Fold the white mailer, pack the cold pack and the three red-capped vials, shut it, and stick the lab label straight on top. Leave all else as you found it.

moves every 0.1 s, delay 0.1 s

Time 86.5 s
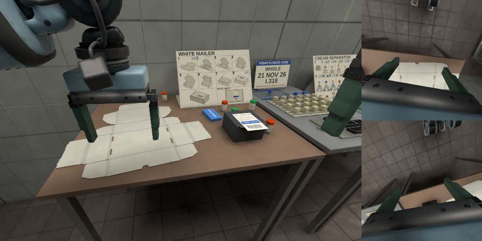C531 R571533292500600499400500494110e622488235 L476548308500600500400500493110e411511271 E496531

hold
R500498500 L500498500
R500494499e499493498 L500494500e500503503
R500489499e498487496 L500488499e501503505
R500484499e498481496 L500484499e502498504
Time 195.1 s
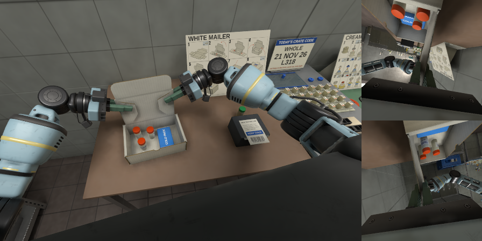C552 R489601349412538471531500405007e589581308 L460602342590538523475500597009e403595254 E485552

hold
hold
hold
hold
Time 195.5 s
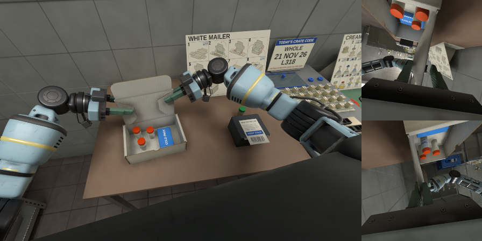C552 R489601349412538471531500405007e589581308 L460602342589538524474500596045e403595253 E485552

hold
L492498498501500501500
L474494493502500503500e483493492
R500500499501499500500 L460490490504500506500e475489487
R500500497502500501500 L458487489505500507500e475488486
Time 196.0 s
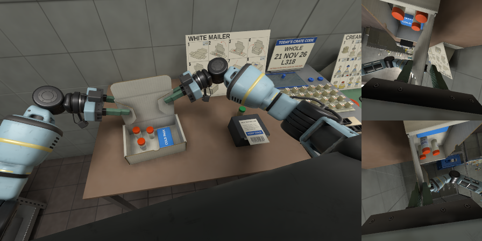C552 R488601349412537471531500405007e589581308 L452600340588540525474497596045e396592250 E485552

R501501495505500501500 L469487489505500509487
R503502491511500503500 L487487492506500511500
R505504488515500504500 L500486494508500513475
R505505486517500504500 L505486495508500514500
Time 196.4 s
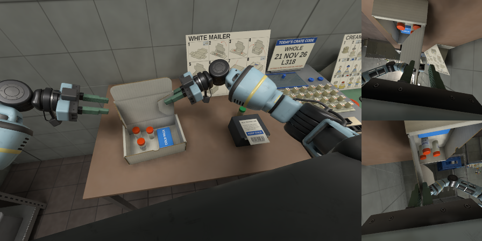C552 R489601346411538476531513406007e595583305 L442595336581550529475484596025e390588246 E485552

R505505487517500504500 L506486495509499514491
R505506488516499504500 L510489494509499514500
R504506489514499503500e515504490 L516491494508500514500
R504506490513500503500e513503491 L524493494508500514500
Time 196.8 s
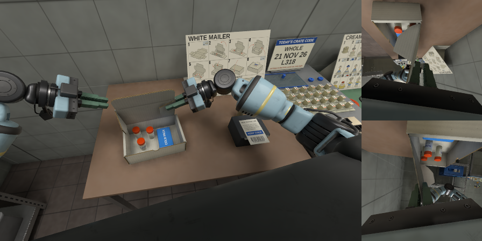C552 R491602341408536484529534411007e601586301 L445590334570561537479469593010e387585245 E485552

R503507492511500502500 L529496493509500515490
R503507493510500502500 L531496493509500515500
R503507493510500502500 L532497493509500515500
R503507493510500502500 L533497493509500515500
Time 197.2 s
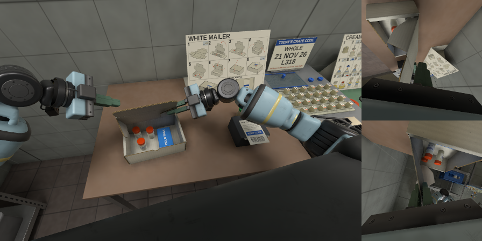C552 R492604336406534491527552419007e606589296 L458587331554570546489451587000e389583251 E485552

R503507494509500502500 L533499493509500515500
R502506496507499501500 L534500493509500515500
R502505497505499500500 L536502492509499515500
R501504498504500500500 L537503491509499515500
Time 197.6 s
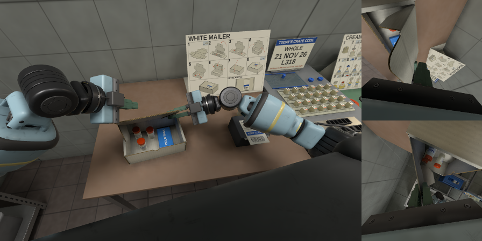C552 R492606334405532495525563426007e608591293 L473586328537574557501439579000e397581260 E485552

R501504498503500500500 L536503491509500515500
R501503499503500500500 L536502491509500515500
R501504498503500500500 L531506490507500512500
R502505498504500501500 L519516487504500506500
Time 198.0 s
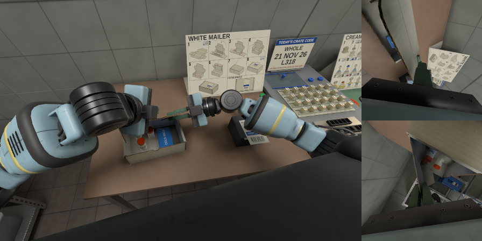C552 R493607333405531496524566429007e609591292 L489588324520571567516430570000e411580271 E485552

R502505497505500501500 L508526484
R501505498506500501500 L504529483
R501504498505501501500 L503531486
R501502499504501502500 L501532492
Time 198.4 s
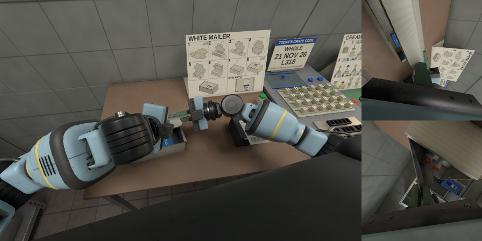C552 R493609331405530498524573436007e610593289 L493597317518570569518428568000e412586267 E485552

R500502499504501502500 L500532496
R500502498504500502500 L499533499
R500502498504500502500 L499533501
R501501498504500503500 L498533504
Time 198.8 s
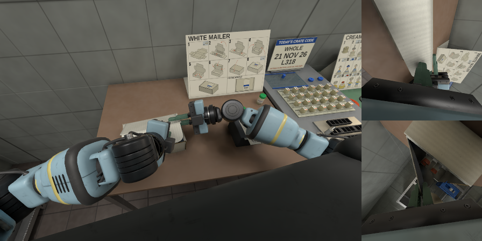C552 R494611330404528501523579443007e611595287 L493609316518570569518428567000e411592262 E485552

R501502497504500503500 L497528507
R500502497504500502500 L497520505
R500503496505500502500e502504494 L498513502
R501508494510500503500e501508489 L499512500
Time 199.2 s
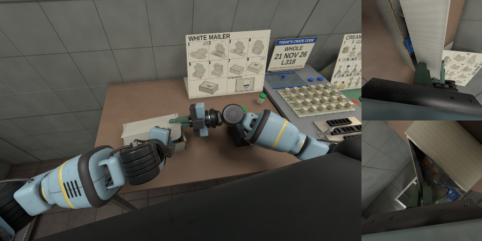C552 R494612329403525504520584449007e611597284 L493618317519570569518429568000e410594260 E485552

R502511492513499504500e500514483 L498512498
R502513492514499504500e497517481 L497506494
R501513493511499503500e497514483 L495497490497499501500
R501509495506499501500 L493486487492499503500
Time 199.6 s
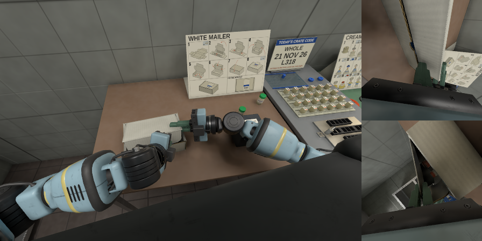C552 R494616327402518509514593465007e610603277 L493621315518571568518430569000e409595258 E485552

L492479487487500504500
R501503499500499499500 L489474495485500504500
L486476504485500504500
L485483512485500504500
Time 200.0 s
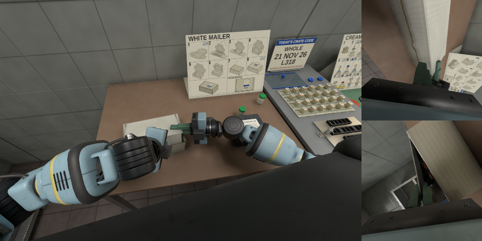C552 R495617327402517509513594469007e610604276 L489611312514583554521444580000e410588265 E485552

L485495517485500503500
L487511518487500503500
R500503499500500499523 L491518514490500503500
L496512506
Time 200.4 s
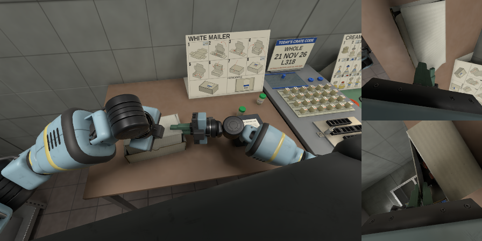C552 R495617327402517509513594469007e610604276 L483612318509593535523463590000e411584268 E485552

L498503502499500500500
hold
R508497499
R528492498 L500502500
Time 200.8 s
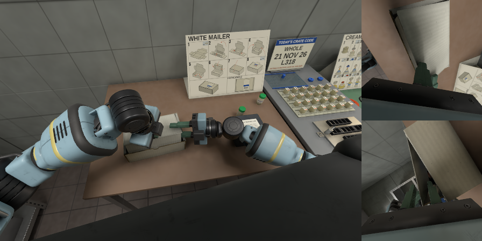C552 R495618327402518509514594469030e611603276 L482613319509594533524466591000e411584268 E485552

R543487499498499500500
R543482500492499499500
R532483502490500498500e526475499 L500506500
R516491502 L500516500
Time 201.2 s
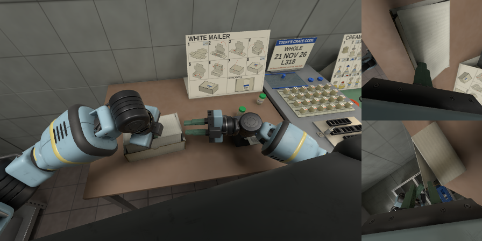C552 R511612327402520507516591462030e624595272 L482614319509594533524466591000e411584268 E485552

L500526500
R500500500 L500530499
L500525499
L500513500
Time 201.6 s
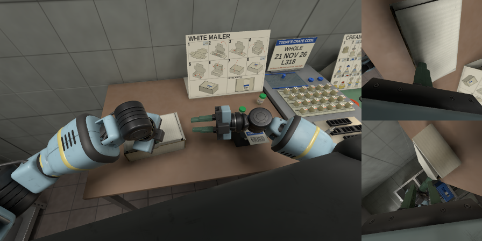C552 R514610327402521506516590460030e625593272 L482624318509594533524466591000e411589265 E485552

L500503500
R499501500499500500500
hold
R500500501
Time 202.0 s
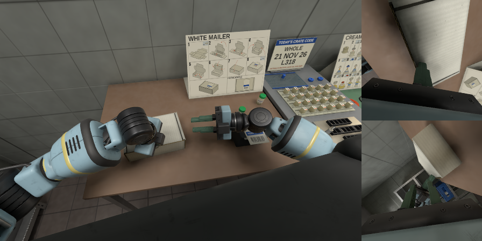C552 R514610327402521506516590459030e625594272 L482626319509594533524466591000e411589264 E485552

R509500499502501500500 L500495500
R528499495505506500500 L499478501499500500500
R543497491508509500500 L498466503498498499500
R545496489508509500500e530477464 L496471507496495498500
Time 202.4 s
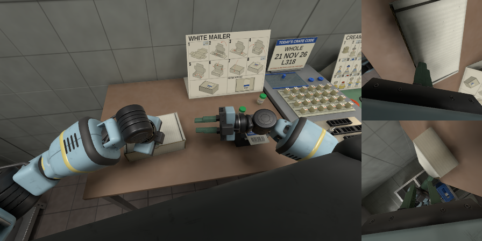C552 R522610325403520513514592462030e633589263 L482620319509594532523466591000e411586267 E485552

R541498490507508500494e525479465 L494483512495493497500
R539498492507508500500e517487461 L492489515494492496500
R538498493507508501500e508501454 L492491516493491496500
R540498492507508501500e498513445 L491491517492490496500
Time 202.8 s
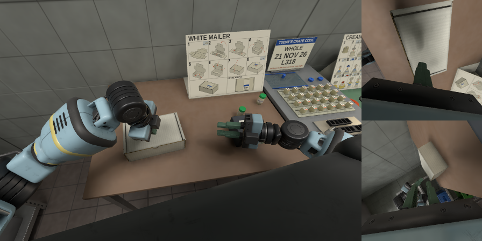C552 R540609321405518527510595471024e641584246 L479612324510596526511473596000e413583270 E485552

R546498490508509501500e488522436 L490491518491489495500
R551497489509510500500e477527432 L489489520491488495500
R553498488509511500500e467530435 L488490521491487495500
R553498488509511501500e459531446 L489488522491487495500
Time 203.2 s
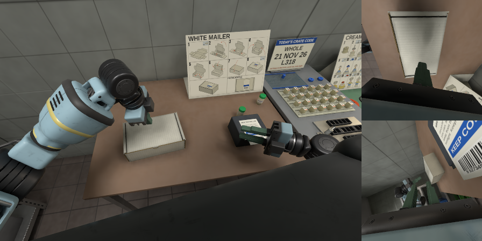C552 R560607317410514542507598483024e632594218 L474608333514598515493486599000e415578273 E485552

R551500488508510501500e454532458 L489490521491487494500
R547504489507509501500e453531473 L490491519492489495500
R536514492506507500500e455531487 L494494512495493497500
R523525495504505501500e450535501
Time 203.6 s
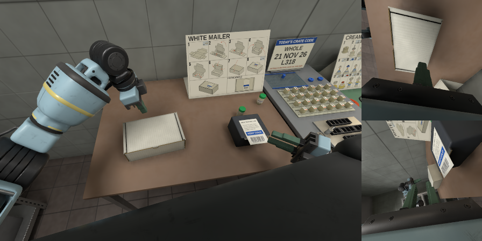C552 R582608313417507556505600494024e613606206 L470604341520598505475500597000e419574277 E485552

R511532498502503501500e443539514
R502533500e437539527
R498533500e431536540
R497521500499499501500e450522533
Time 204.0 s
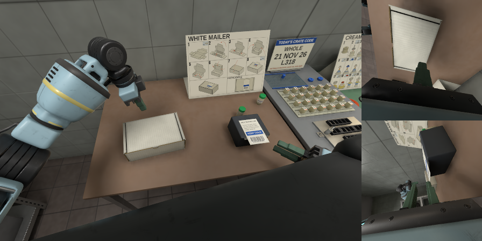C552 R587621311420505559505600497024e587622216 L470604341520598505474500597000e419574277 E485552

R496508501e479508516
hold
hold
R500500501
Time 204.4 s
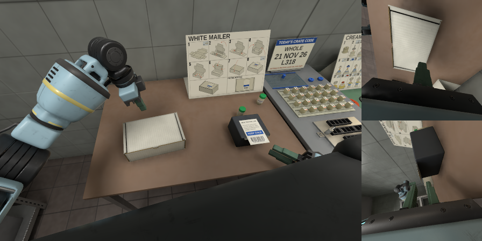C552 R586624312419505559504600497024e582624220 L470604341520598505474500597000e419574277 E485552

hold
R497500504
R491499511
R487498517
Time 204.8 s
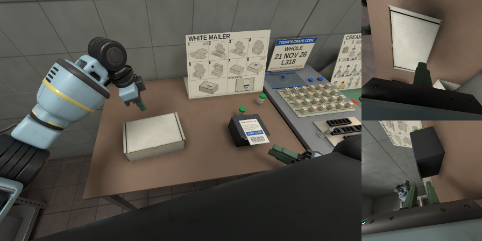C552 R585624313419505559504600497024e581625221 L470604341520598505474500597000e419574277 E485552

R485498519
R488498516
R494499508
hold
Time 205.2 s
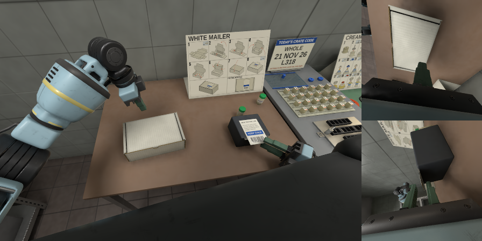C552 R580623320419505559504600497024e580626225 L470604341520598505474500597000e419574277 E485552

hold
R500500500500500500476
hold
hold
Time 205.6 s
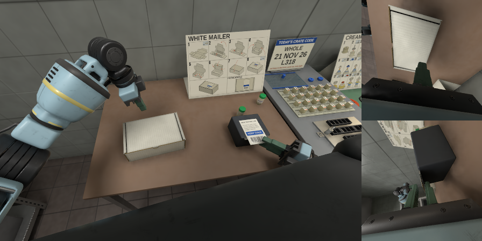C552 R580623320419505559504600497004e580626225 L470604341520598505474500597000e419574277 E485552

hold
hold
hold
R498481500
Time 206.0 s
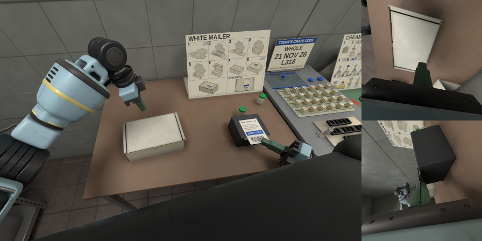C552 R580623320419505559504600497000e580626225 L470604341520598505474500597000e419574277 E485552

R494463500
R479469499
R464484500500499500500
R454495501500498500500e471502496
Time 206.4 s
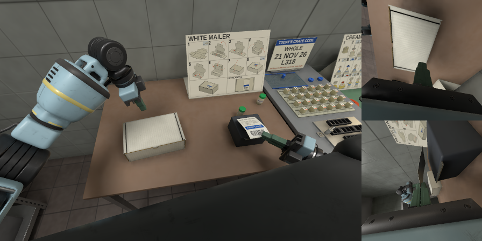C552 R571612320419505558504600497000e577626224 L470604341520598505474500597000e419574277 E485552

R449500501e469501494
R448502501500498500500e483498486
R448502500500498499500e501496481
R449502500500498499500e507496482
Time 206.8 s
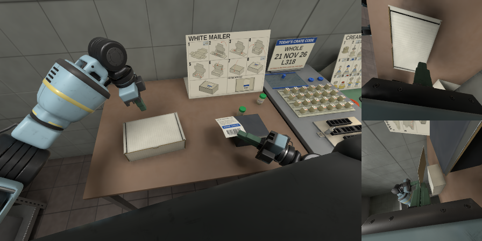C552 R548612321417506556505600497000e569625219 L470604341520598505474500597000e419574277 E485552

R448503500e505497488
R447503500500498500500e499499493
R448503500e496500498
R448503500499498499500e493500501
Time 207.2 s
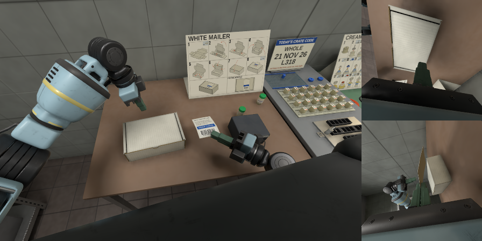C552 R525612320416506554505600497000e569624215 L470603341520598505474500597000e419574277 E485552

R448503500499498499500e494501505
R448502500e492502507
R448503500500498500500e491502509
R448502501e497503515
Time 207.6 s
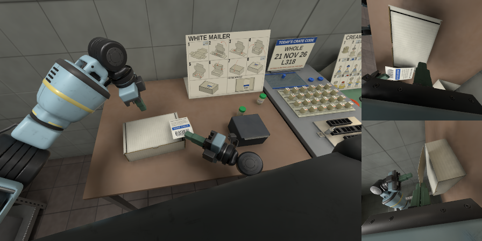C552 R503613320415506552505600497000e565625218 L470603341520598505474500597000e419574277 E485552

R449503501500498499500e502504520
R455510500e501503518
R463513500500499500500e499502515
R479515500e505502511
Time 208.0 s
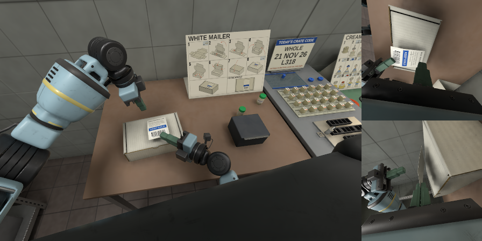C552 R483617321414506550506600497000e565627226 L470603341520598505474500597000e419574277 E485552

R494515500e511502508
R501508500e509500504
R501503500
hold
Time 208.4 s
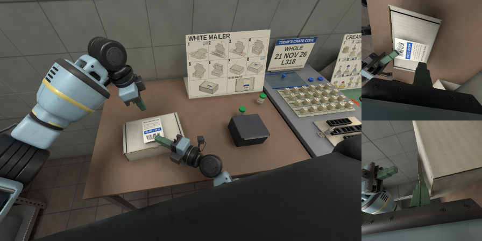C552 R481620321414506550506600497000e568627228 L470603341520598505474500597000e419574277 E485552

hold
L504516500
L508533501
L509540501
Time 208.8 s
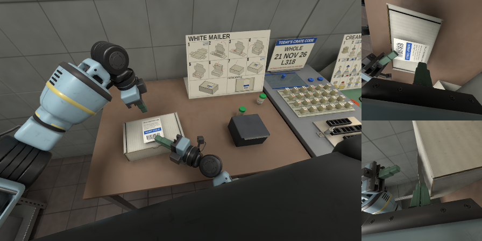C552 R481621321414507550506600497000e568627228 L471611341520598505474501597000e420577276 E485552

L508537502
L505535501
R500499500500500500515 L502530500
R500498500 L500517500
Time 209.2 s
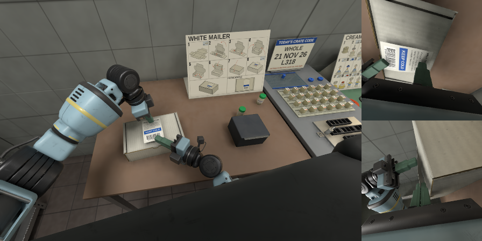C552 R481620321414507550506600497005e568627228 L473625342520598505474500597000e423583274 E485552

R500496500
R501500499
R504500496
R513499488
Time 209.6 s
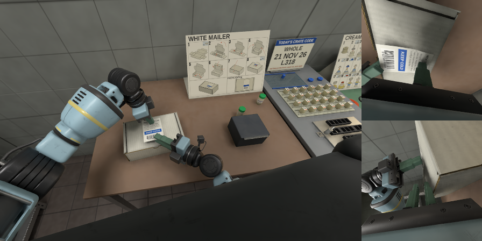C552 R482619320414507550506600497015e568627227 L473625342520598506474500597000e423583274 E485552

R523497479500500500512 L500506499499500500528
R527492475e524494473 L500496498
R526488475500500500525e521492473 L501485494
R525485475e522490474 L504481484
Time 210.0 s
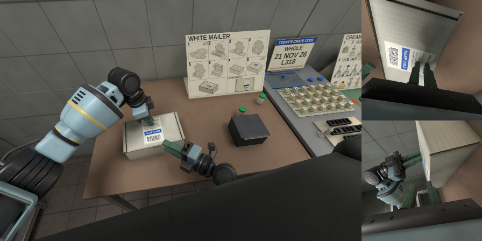C552 R492616309414507550506600496040e578624216 L474622340520598505474501597026e422582274 E485552

R523486476e522489477 L507488472
R514491485e514493486 L507501468e486511488
R504497495e505497496 L506507473500500500500
L504513485
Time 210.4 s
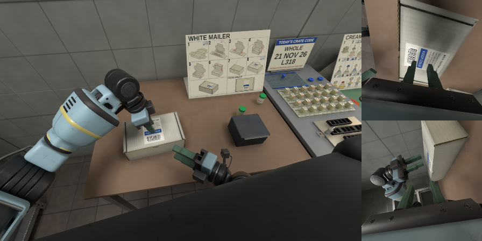C552 R499612303414507550506600497040e584621210 L477621329520598505474500597028e417586270 E485552

L501515496
L500516500
L500514500
L501512499
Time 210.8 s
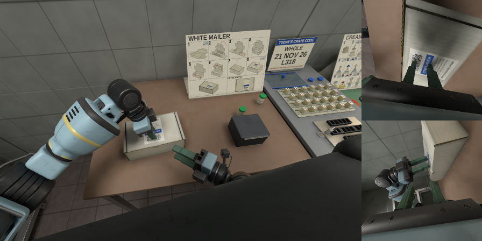C552 R499612303414507550506600497040e584621210 L477625328520598506474499597028e417589268 E485552

hold
hold
hold
hold
hold
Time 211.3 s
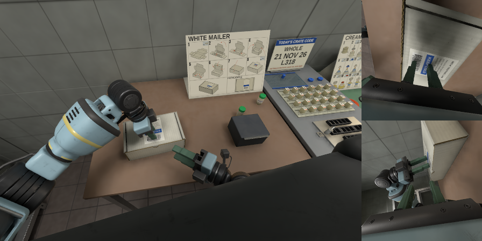C552 R499612303414507550506600497040e584621210 L477625328520598507474498597028e417589268 E485552

R500499503
hold
R501500503
hold
hold
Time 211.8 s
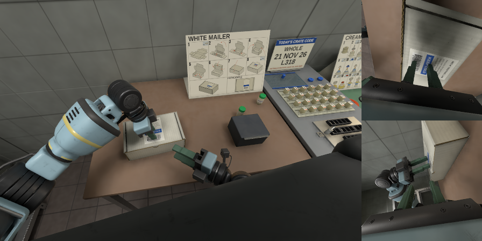C552 R499612304414507550506600497040e584621210 L477625328520598507474498597028e417589268 E485552

hold
L500490499
L497469498498500499509
L488458495
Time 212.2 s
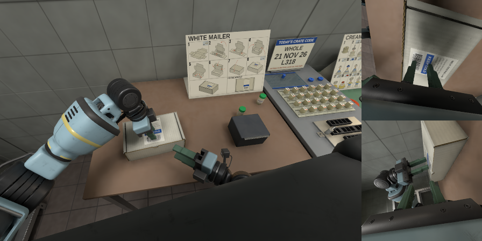C552 R499612303414507550506600496040e584621210 L477619327520598506474500597035e416587269 E485552

L475465488500500499513e475485496
L465473483500500498500e461482488
L459477481500501497512e455481482
L457479480500501497500e459486477
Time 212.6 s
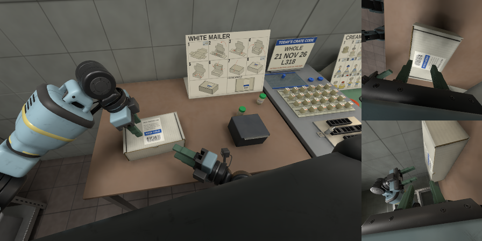C552 R499612303414507550506600497040e584621210 L463606321523597506474500597060e401579264 E485552

L460481480500500498500
L476488488500500499500
L493498496
L500501500
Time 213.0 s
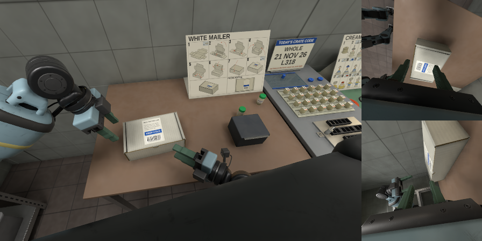C552 R499612304414507550506600497040e585621210 L452601315525597507474500597060e392577258 E485552

hold
hold
hold
hold
L500501501
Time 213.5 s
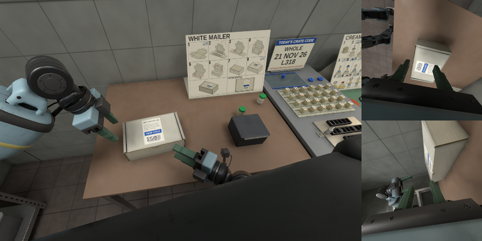C552 R499612303414507550506600497040e584621210 L452601315525597506474500597060e392577258 E485552

hold
hold
hold
hold
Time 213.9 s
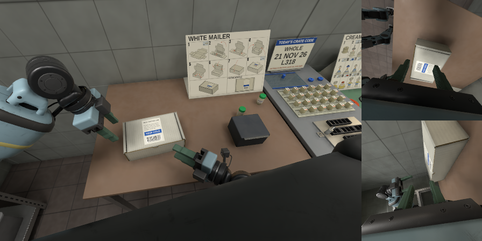C552 R499612303414507550506600497040e584621210 L452601315525597506474500597060e392577258 E485552

hold
hold
hold
hold
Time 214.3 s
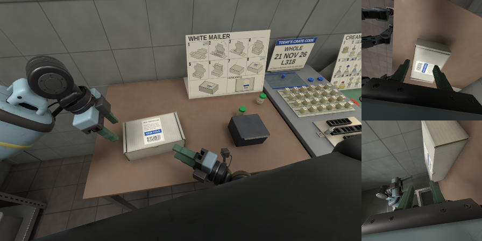C552 R499612303414507550506600497040e584621210 L452601315525597506474500597060e392577258 E485552

done
